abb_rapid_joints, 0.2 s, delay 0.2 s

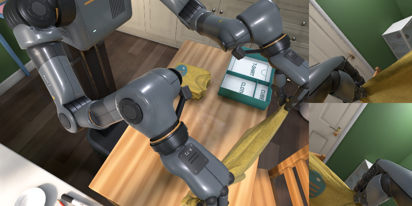R joints 30 21 1 107 3 -84 21, 663 -317 1145, 30 -7 -95, 93 -20 30, 1, tips 15 33 124, 24 50 125, 6 51 126, -13 48 121. L joints 56 15 -35 81 16 -70 38, 736 -12 1145, 29 -7 -95, -93 21 -30, 0, tips 16 -37 124, 24 -52 125, 6 -52 125, -13 -47 121. Torso joints 735. Base. Camera 626 -442 1541, -34 49 -80, 83 56 -1
T_ROB_R: MoveAbsJ [30.0,20.5,0.6,107.1,3.5,-84.2,21.0], vmax, fine, tool0;
T_ROB_R: g_MoveTo 0.6;
T_ROB_R: Set_thumb [15.2,33.3,124.5];
T_ROB_R: Set_index [23.7,49.8,124.7];
T_ROB_R: Set_middle [5.6,51.1,126.3];
T_ROB_R: Set_ring [-12.6,47.9,121.2];
T_ROB_L: MoveAbsJ [56.5,15.4,-34.7,81.4,15.5,-70.2,38.0], vmax, fine, tool0;
T_ROB_L: g_MoveTo 0.0;
T_ROB_L: Set_thumb [16.2,-37.0,124.2];
T_ROB_L: Set_index [23.9,-52.3,125.4];
T_ROB_L: Set_middle [5.6,-51.6,124.8];
T_ROB_L: Set_ring [-12.6,-47.3,121.4];
Set_torso [735.3];
Set_base [0.0,0.0,0.0];

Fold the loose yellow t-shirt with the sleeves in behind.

T_ROB_R: MoveAbsJ [30.1,21.0,1.1,102.5,-0.6,-77.8,23.9], vmax, fine, tool0;
T_ROB_R: g_MoveTo 0.0;
T_ROB_R: Set_thumb [20.6,66.5,110.5];
T_ROB_R: Set_index [21.9,31.9,116.4];
T_ROB_R: Set_middle [5.6,39.0,119.9];
T_ROB_R: Set_ring [-12.7,47.1,120.8];
T_ROB_L: MoveAbsJ [62.2,11.7,-36.1,67.4,17.4,-57.4,34.5], vmax, fine, tool0;
T_ROB_L: Set_thumb [20.2,-68.6,109.5];
T_ROB_L: Set_index [21.9,-32.6,116.2];
T_ROB_L: Set_middle [5.6,-42.6,120.3];
T_ROB_L: Set_ring [-13.0,-47.2,121.4];
Set_base [0.2,0.0,0.0];
